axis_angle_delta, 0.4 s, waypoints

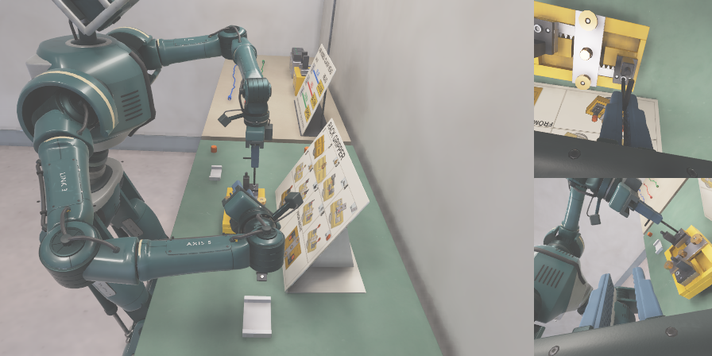R 408 -265 242, -23 97 -9, 70 10 -71, 23. L 432 -7 168, 1 2 -100, 3 100 2, 4. Base. Camera 435 -957 705, 3 85 -53, 100 -1 5

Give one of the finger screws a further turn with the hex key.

right position: 0.0 0.0 0.0
left position: 0.0 -0.1 -0.2; rotation: 0.01 0.02 -1.00 25.5; gripper: 0.0
